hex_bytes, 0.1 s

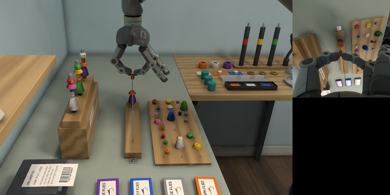R -38 384 934, 1 100 0, 99 -1 -12, 6, tips 0 -17 158, 30 116 164, 0 12 160, -30 113 167. Camera 538, 1 45 89, 100 -2 0

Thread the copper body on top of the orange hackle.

8097FD7FE800800800FFF800800800800800800800800800800800800
